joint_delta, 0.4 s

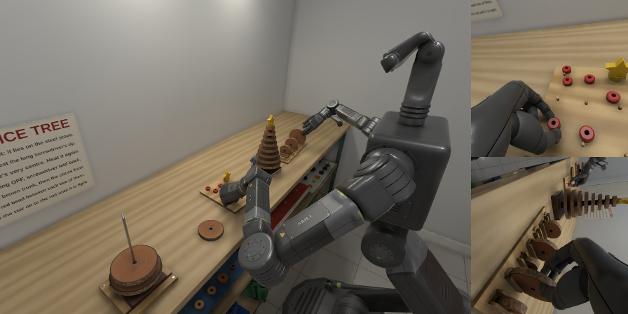R joints 39 62 -9 53 106 -88 -135, 504 -559 100, 66 4 -75, -7 100 0, 8, tips 15 34 124, 23 57 125, 6 57 125, -10 40 63, -21 39 57. L joints 45 44 -57 114 20 -77 98, 510 160 27, 20 -35 -91, -87 -50 0, 8, tips 15 -30 124, 15 -62 126, 6 -44 69, -10 -41 61, -21 -40 55. Torso joints 267. Base. Camera 22 802 646, 52 -72 -46, -80 -60 2

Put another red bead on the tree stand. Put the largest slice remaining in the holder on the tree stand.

R514509501511499489520492t502519493i498489496m500490495r500500495l500501496 L513502510513517480494492t500495498i501505498m500500500r500500500l501501501 B500500500
